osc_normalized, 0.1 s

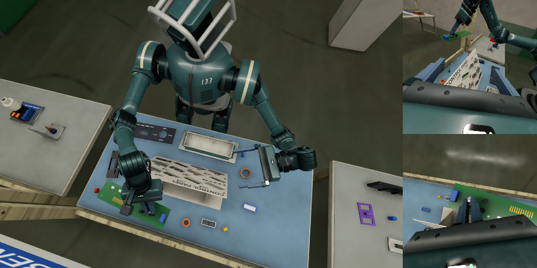R 626 8 1214, 49 18 -85, 38 -92 3, 7. L 416 258 1237, 34 -91 -23, -94 -34 -3, 110. Base. Camera 588 188 1873, -37 -13 -92, -28 96 -2

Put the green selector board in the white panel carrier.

[0.000, 0.000, 0.000, 0.000, 0.000, 0.000, 1.00, 0.000, 0.000, 0.000, 0.000, 0.000, 0.000, -1.00, 0.000, 0.000, 0.000]
